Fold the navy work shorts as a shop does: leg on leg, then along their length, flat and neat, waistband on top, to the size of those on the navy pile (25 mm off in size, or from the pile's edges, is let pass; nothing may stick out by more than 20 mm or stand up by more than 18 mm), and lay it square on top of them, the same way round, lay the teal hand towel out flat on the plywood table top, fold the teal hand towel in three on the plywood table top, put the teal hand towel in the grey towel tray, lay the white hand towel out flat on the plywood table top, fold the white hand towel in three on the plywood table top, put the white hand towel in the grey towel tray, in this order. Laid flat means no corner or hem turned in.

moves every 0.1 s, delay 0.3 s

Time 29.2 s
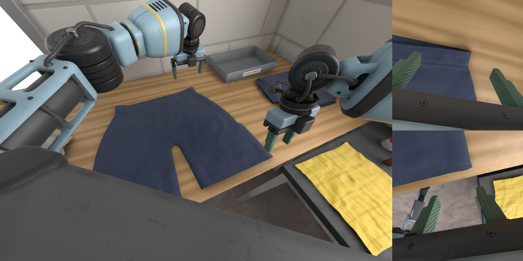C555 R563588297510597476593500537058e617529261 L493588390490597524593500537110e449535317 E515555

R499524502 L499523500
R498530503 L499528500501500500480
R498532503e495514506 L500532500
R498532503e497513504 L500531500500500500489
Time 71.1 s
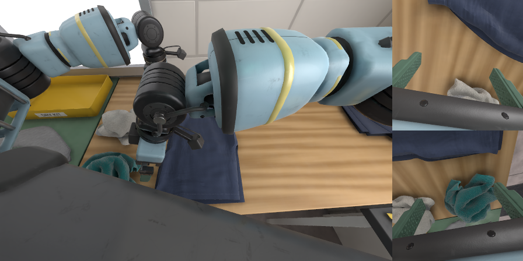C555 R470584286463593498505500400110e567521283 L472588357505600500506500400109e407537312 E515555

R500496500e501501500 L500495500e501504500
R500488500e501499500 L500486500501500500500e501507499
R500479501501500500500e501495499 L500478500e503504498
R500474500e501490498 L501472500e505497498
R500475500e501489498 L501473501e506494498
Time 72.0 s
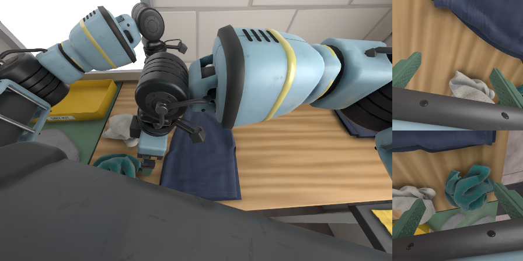C555 R471581289463593499505501400110e569526285 L473585360505600501505501400109e410546314 E515555

R500481499e499486494 L500481500e507488494
R500482500e499486493 L501483500e508488493
R500488500e499491493 L500491500499500500500e509492492
R500497500499500500500e499502496 L500501500498500500500e508502495
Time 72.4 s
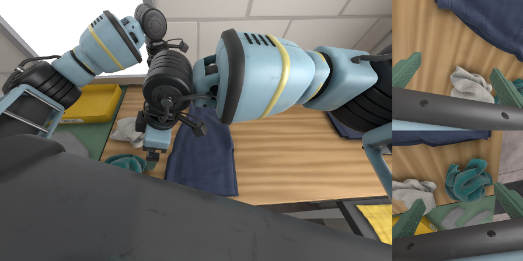C555 R472583293463593499505501400110e570531288 L474587365505600502506502400109e413553318 E515555

R500502500 Le505506498
L500504499
hold
hold
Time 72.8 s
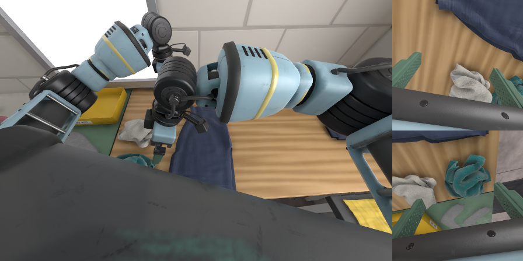C555 R473587299463593499505501400110e571536291 L476592370506600501506501400109e418558320 E515555

hold
B503497504
B508491512
B515485522
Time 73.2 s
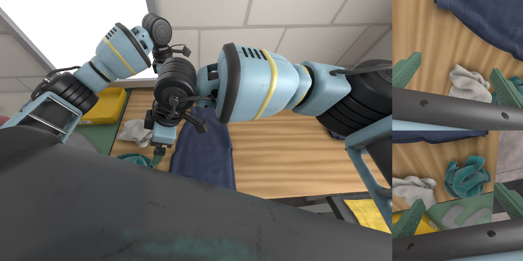C555 R473588298463593498505500400110e571537290 L476593370505600500506500400109e418559320 E515555

B521479531
B526474538
B530470543
B533468547
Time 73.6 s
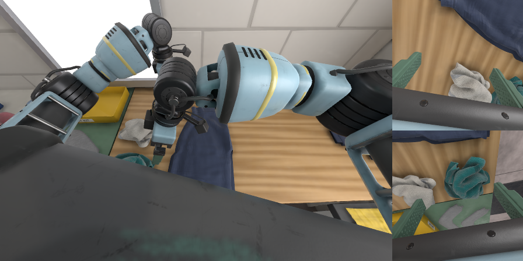C555 R473588298463593498505500400110e571537289 L476592370505600501506500400109e419559320 E515555

B534467549
B533467548
B532468546
B530471542
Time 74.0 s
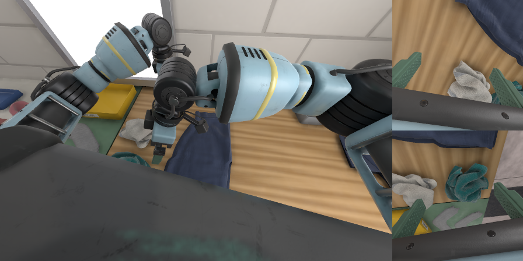C555 R473588298463593498505500400110e571537291 L476592370505600501506500400109e419559320 E515555

B525475536
B520480529
B514486521
L498499499 B507493511
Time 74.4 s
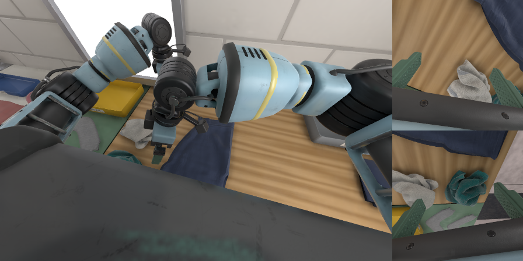C555 R473587298463593498505500400110e570537288 L476592370505600501506500400109e418559319 E515555

hold
hold
hold
hold
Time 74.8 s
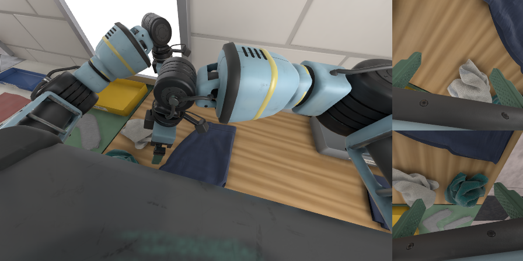C555 R473588298462593498505500400110e570537290 L475593370505600500506500400109e418559319 E515555

hold
hold
hold
R508504505500501498500 L504503498500501498500
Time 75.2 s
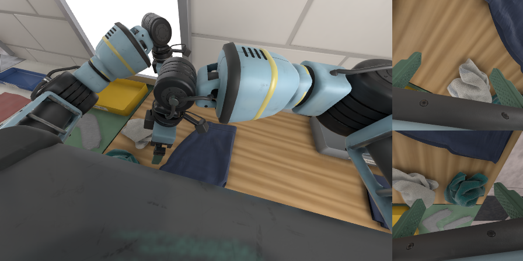C555 R473588298463593498505500400110e571537290 L476592370505600501506500400109e418559319 E515555

R517508511499502496492 L510507497499502496492
R526512517499503495500 L515511496499503493500
R532515521499504494491 L519514495499504491494
R534517522499505493500 L519515493499505491500
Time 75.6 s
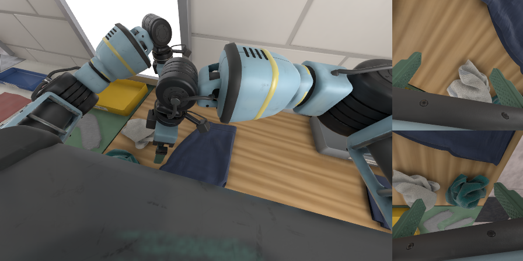C555 R474588299464593499505500400110e572537290 L476593370506600501505500400109e418560319 E515555

R534516523499505492494 L520514493499505491494
R535516523499505492500 L520514494499505491500
R535516523499504492495 L520514494499505491495
R535516522500504492500 L519514493499504491500
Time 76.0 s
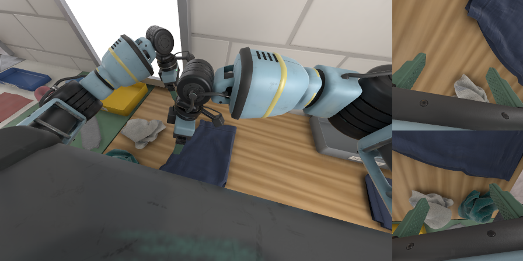C555 R489595308473596499498498400091e578538289 L484599367519598498498498400091e419564318 E515555

R534516522500505493495 L519514494499504490495
R534516522499505493500 L519514494498505490500
R534517523499504492494 L520514493498505491494
R535516523499504492500 L520513493499504491500
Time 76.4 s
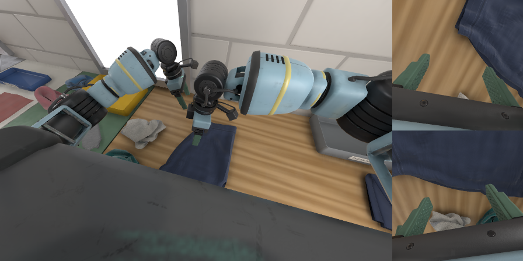C555 R504602318484599499491498400081e583540288 L493605364532595495491497400080e420570317 E515555

R535516522499505492495 L519514493499504491495
R534515522499505492500 L519514494499504491500
R534516522499504493494 L519514494499505491494
R534516522500504493500 L519513494499505491500
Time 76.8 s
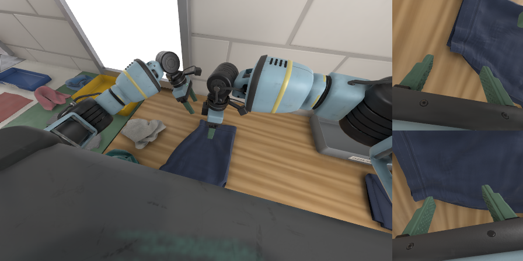C555 R519609328495600498484497401070e585542287 L501611361544589490484497401069e422576315 E515555

R535516522500505492495 L519513494499504490495
R534515522499505492500 L519513493499504491500
R533515521499504493500 L518513493499504491500
R526512517500503494500 L515510495499504493500
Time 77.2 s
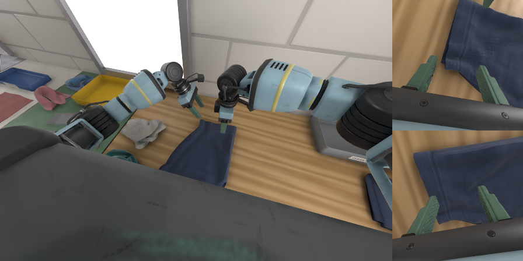C555 R533616338506600497477498403059e586544287 L510617359555582485477498403058e425581313 E515555

R518508512500502496500 L510507497499503495500
R509503506500501498500 L505503498
R503501502500501499497 L501501499500500499497
hold
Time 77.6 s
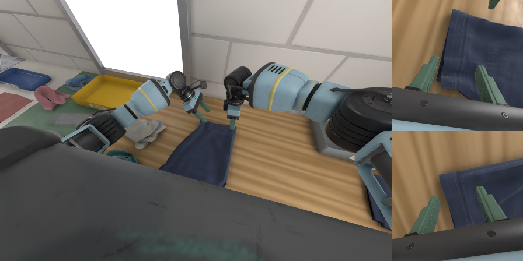C555 R546622346515599495471500404059e583548288 L516622356563575481471499404058e429586311 E515555

hold
hold
hold
R499505500 L499505500
R499511499500500500497 L498511499500500500497
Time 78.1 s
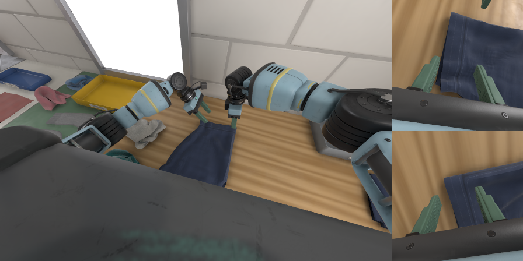C555 R547622347517598495470500404056e581548288 L517622356564574480471500404055e430587310 E515555

R499518499 L497517499
R499522499 L496519499
R498523499501500500500 L496520499e497504497
R498523499 L496520499
R500518499 L496516499
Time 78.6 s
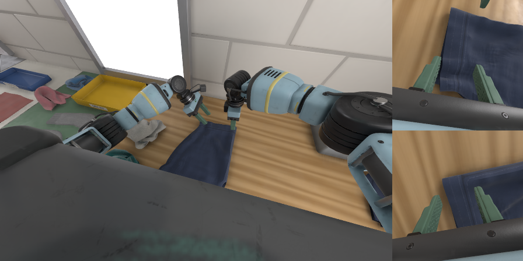C555 R547627346517598495470500404053e581551288 L517627356564574480471500404052e430589309 E515555

R500512499500500500497 L498511499500500501497
R500506500 L499506500
L500502500
hold
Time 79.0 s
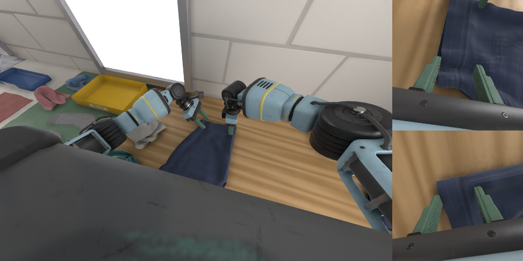C555 R547636346517598495470500404053e579556288 L515635355564574480471500404052e429591308 E515555

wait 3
R500501500 L501500500
R500503500 L502502500
R500504500 L503503499
R501504500 L503504499
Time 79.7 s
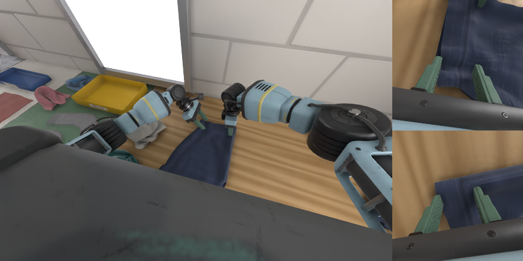C555 R546638346517598495470500404050e578557288 L515636355563575480471500404049e430591308 E515555

R501504500 L503504499
R501505499 L503504499
R500504499 L503503499
R501504500 L503503499
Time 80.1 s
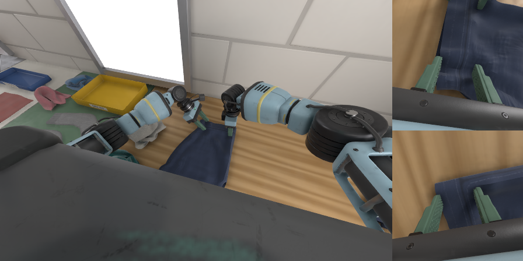C555 R547639346517598495470500404050e578558288 L516637355563575480470500404049e431591307 E515555

R501504500 L503503499
R501505500 L503504499
R501505499500500500495 L503504499500500500495
R501505498 L503504498
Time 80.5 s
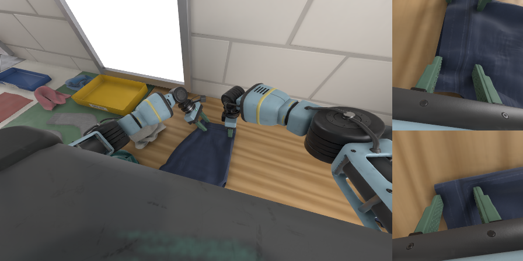C555 R547641346517598495470500404050e578559288 L517639354563575480470500404049e432592307 E515555

R501504498500500500494 L502504497500500500494
R500504497 L501504496
R501505497500500500495 L500504496500500500495
R500504497 L500505496
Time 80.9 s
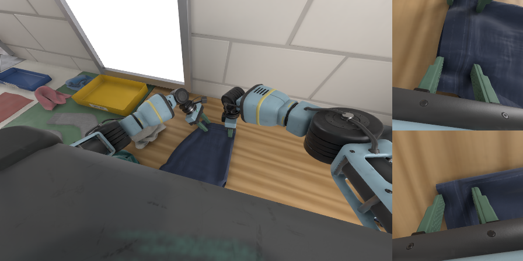C555 R547642346516599495471500404039e578560288 L518640354564575481471500404039e433592307 E515555

R500504497500500499494 L499505496499500501494
R500504497 L499505496
R501504497500500500494 L499505496499500501494
R500504496 L499506495
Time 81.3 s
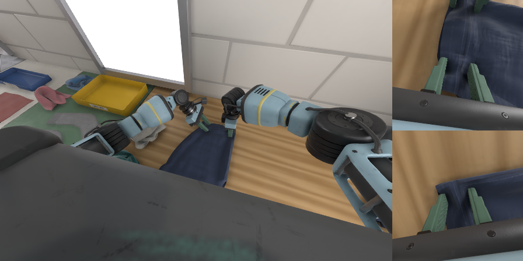C555 R547641345516599495471500404029e579559288 L519640353564574481471501404029e432593306 E515555

R500504496500500500494 L499506495499500501495
R500504496 L499506496
R500504496499500500494 L499506496499500501494
R500504496 L499506495
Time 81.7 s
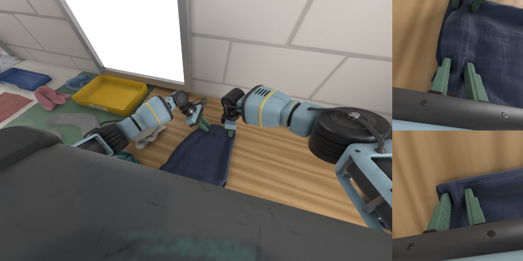C555 R546641344516599496471501404019e580559288 L518640352565574481471501404019e431594306 E515555

R499504495499500500493 L498506494499501501493
R498504494499500500493 L497506493499501501493
R498504495499500500495 L498506493499500502495
R499504496499500500495 L498507496499500502495
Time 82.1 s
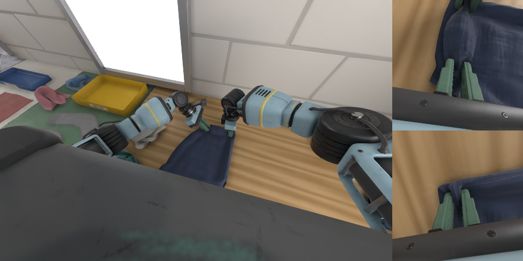C555 R546641342516599496471501404011e581558287 L518640351565574481471501404011e430594305 E515555

R500504497500500500495 L499507497500500501495
hold
hold
L499507498499501502500
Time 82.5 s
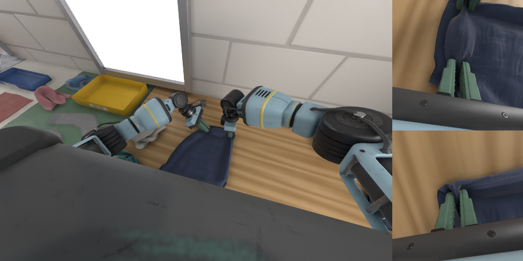C555 R546641341517599496471501404009e581558287 L518640349565574481471501404009e429595305 E515555

hold
hold
R500501500498500500510 L498503499499500502510
R500497501498500500524 L497500501499500503524
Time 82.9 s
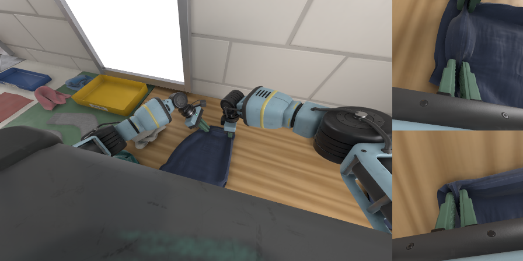C555 R546641341517599497471502404009e582558287 L518640349565574482471501404009e429595305 E515555

R500494503 L496496504499500504500
R500491506499501501520 L496493507500501504524
R500493507497501501500 L496494509499501505500
R502497508496500501516 L496496510497500506516
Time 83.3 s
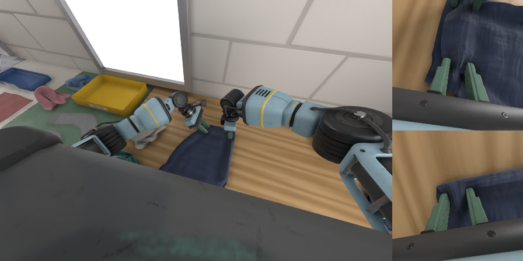C555 R546640341517598495471500404033e581558287 L517639349563575481471500404032e428594305 E515555

R502499510495500501500 L495498511496500506500
R503500511495500502508 L496499512497500506507
R502500509 L497500511498500505500
R502500506498500501500 L498500509498500504500
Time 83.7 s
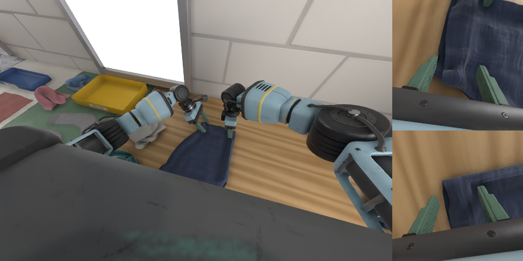C555 R546638344516598491470495405063e578557288 L515637353557579478471495405063e431591308 E515555

R501500503 L499500504
hold
hold
hold
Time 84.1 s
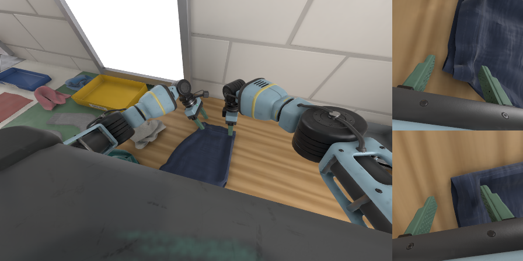C555 R547637348514598486470491405070e571559289 L514637357552582476471490405070e437586311 E515555

hold
hold
L500501500
L500502500
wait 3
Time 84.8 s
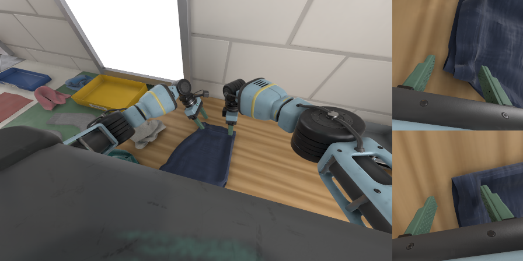C555 R547637348514598486470490405070e570560289 L514637358552582475471490405070e437586311 E515555

R499502497 L501500498
R498503494500499499500 L501501495501500499500
R498504492 L501501493
R498503492 L501501494501500499500
R499502495
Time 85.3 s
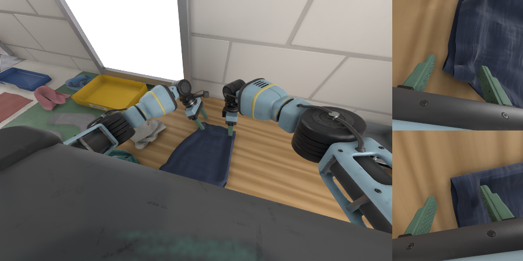C555 R547638347514598486471490405070e571560289 L514637357552582476471490405070e437586311 E515555

hold
L500500500
hold
hold
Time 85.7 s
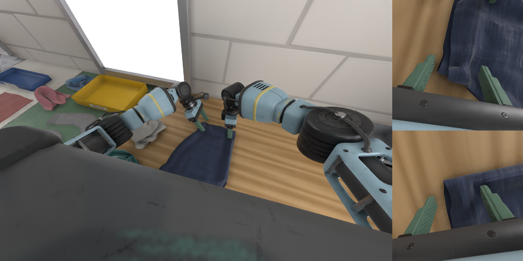C555 R546639345515598486471491405070e574560288 L515637355553582477471492405070e435588310 E515555

hold
R500501500501500500500 L501501499
R500503500 L502502499
R501504499 L502504499
R501505499 L502504499
R501505500 L502504499
R500504500 L503504499
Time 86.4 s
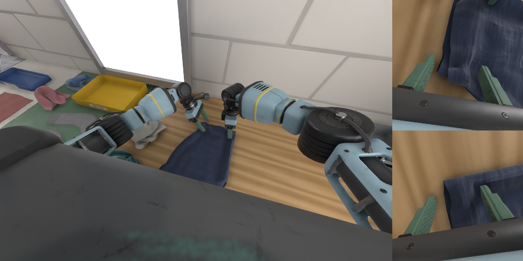C555 R546639345515598487471491405070e574560288 L515638355553582477471492405070e435588310 E515555

R500504499 L503504499
R501504499 L503504499
R501505499499500500494 L502504498500500500494
R501505497 L502504497
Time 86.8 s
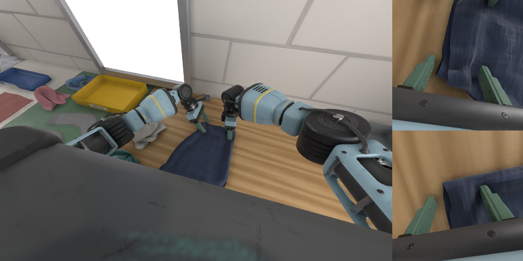C555 R546641344515598487471492405070e574561288 L516640354553582477471491405070e436589310 E515555

R500505495498500501490 L501504496499501500492
R499504493497500501500 L500504495498501501500
R498504493497500501493 L500504494498500501493
R498504492 L500504493498500501500
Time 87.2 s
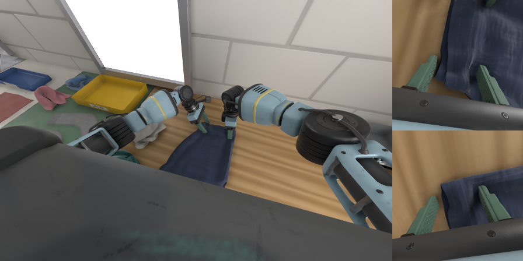C555 R547642345515598488471492405059e574561288 L517641354553582477471492405058e437589309 E515555

R498504492496500500493 L499504492497501501494
R498504492 L499504492
R498503492497500501493 L499504492497501501493
R498503491497500501500 L499504492
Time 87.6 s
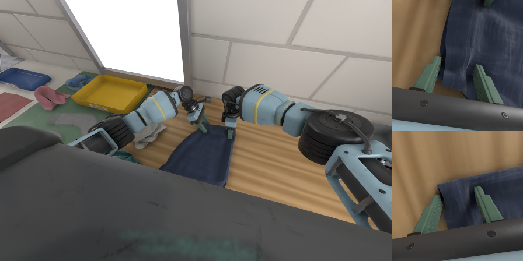C555 R546642343514598487471491405047e575561288 L517641353553582477471491405047e436590309 E515555

R498503493497500501494 L499504493497501501493
R498503493 L499504493
R498503494497500501493 L499504493497500501493
R498504494 L499504493
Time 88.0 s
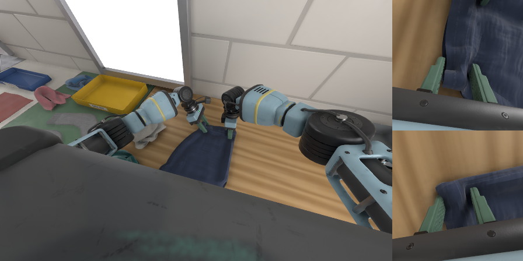C555 R546642342513598484471489405035e576561288 L517641351553581475471490405034e435590309 E515555

R499503494497499500494 L499504494498501501494
R498503493 L499504494498501502500
R499504494498500501493 L499504495498500502493
R499504495498500501500 L499505494498500501500
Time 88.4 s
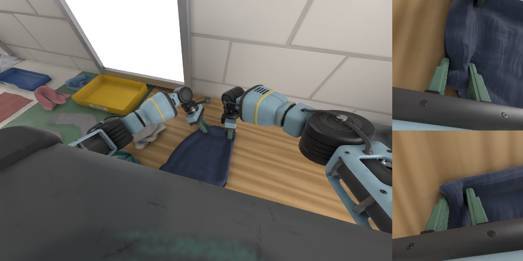C555 R545642341513598483471487405028e576561288 L516640350553581474471488405028e435591308 E515555

R500504495498500500492 L498505495498500501492
R499504495498500500492 L498505495498500501492
R499504496498500500494 L498505496498500501494
R500504497499500500494 L498505497499500501494
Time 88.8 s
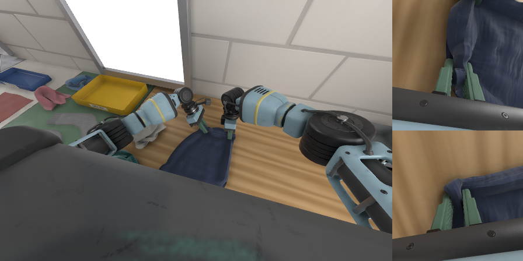C555 R545642339512597480471484405013e576562288 L516641348552581471471485405012e435591308 E515555

R500505497499500500494 L499506498500500501495
L499506498500500501495
hold
hold
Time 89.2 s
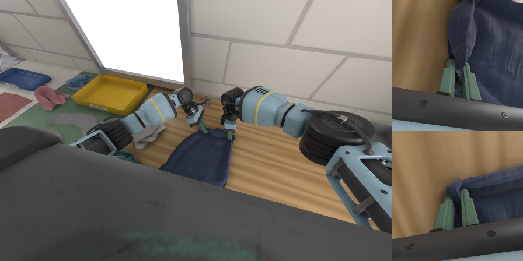C555 R544641338512597479471483406012e576562288 L516640347552580470471484406008e434591308 E515555

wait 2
R500498498502500499500 L498500498501500501500
R500490497504500499500 L498493497503500500500
R501481497505500498495 L499482497506500499500
R500475497507500498500 L499474497507500498500
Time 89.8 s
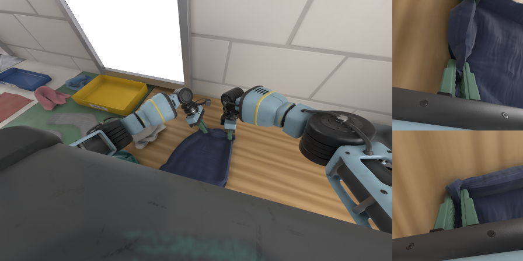C555 R544641338512597479471483406011e576562288 L516640347552580470471484406008e434591308 E515555

R499472497508500497500 L499472497508500497500
R500472497508500497500 L498473497508500497500
R500472497507500498500 L498472497507500497500
R499472497507500498500 L499472497507500497500
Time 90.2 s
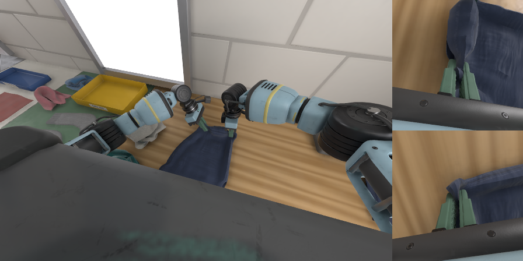C555 R544633336514598488471493405007e583555287 L516632345553582477471493405007e429591308 E515555

R499473497508500497500 L499472497508500497500
R500473498508500497500 L499473497507500498500
R500478498506500498500 L500478498506501498500
R500485499504500499500 L500486499504500498500
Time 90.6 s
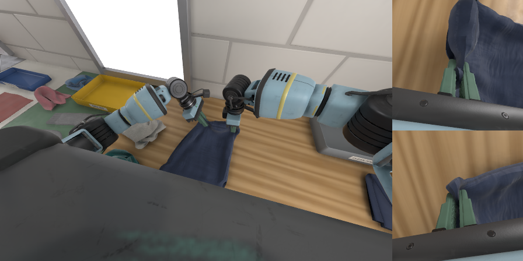C555 R544620335518598500471505404007e590546286 L515620344557581487471505404007e423589308 E515555

R500494499 L500494500502500499500
R500498500 L500498500
hold
hold
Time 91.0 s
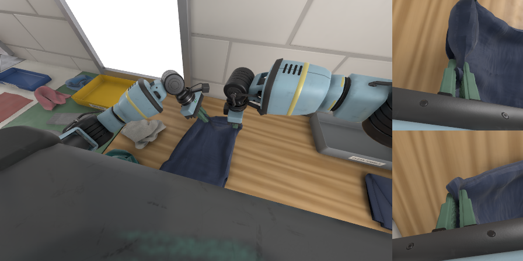C555 R544612334520598508471514405007e593540285 L515612343559581493471513405007e419587308 E515555

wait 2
R499493500502500499500 L500493499502500499500
R499485499503500498500 L500484499504500498500
R500475498505500498500 L499475499505500498500
R500471498506500498500 L499471498506500498500
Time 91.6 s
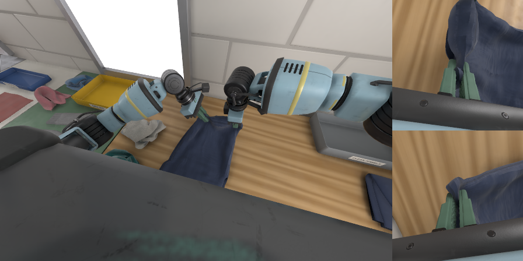C555 R544612334520598508471514405007e593539285 L515611343559581493470513405007e419587308 E515555

R500468498506500498500 L500468498506500497500
R500468499506500498500 L500468499507500497500
R500467499507501498500 L499467499507500497500
R500468499507501498500e501478494 L500468499506500497500e495487505
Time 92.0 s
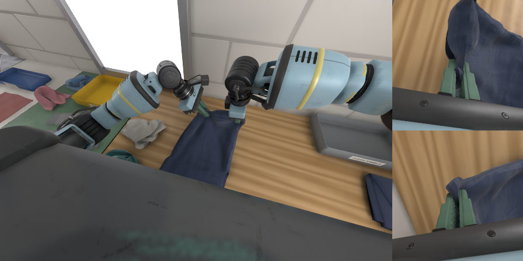C555 R543601334523596515472522407007e594533284 L515600342561579499471521407007e417584309 E515555

R500468499506500498500e500476494 L500467500506500497500
R500467500506500498500e500479494 L500467500507501497500
R500468500506500498500 L500468500507501497500
R500468501507500497500 L500468501506500496500
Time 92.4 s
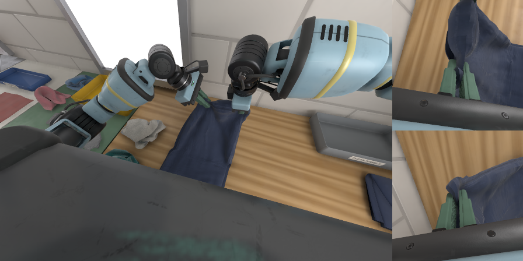C555 R543589333526594523472530409007e596525281 L515588342564576505472530409007e416580311 E515555

R501468501507500497500 L500468501506500497500
R500467501507500498500 L500467501507500497500
R501467501506501498500 L501467501507500497500
R501468502506500498500 L501467502506500497500
